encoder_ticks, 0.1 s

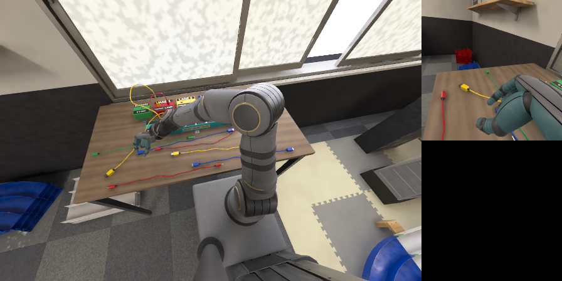R joints 5 23 45 116 62 27 -53, 332 370 104, -45 42 -78, 67 74 1, 15, tips 12 20 104, 13 59 105, 5 37 63. Torso joints 468. Base. Camera 7 144 626, 52 -11 -85, -21 -98 0
2109,2305,2561,3370,2752,2358,1441,15,12,20,104,13,59,105,5,37,63,468,0,0,2048

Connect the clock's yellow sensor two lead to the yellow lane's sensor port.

2139,2504,2682,3349,3025,2209,1204,15,12,20,104,13,59,105,5,37,63,468,0,0,2048
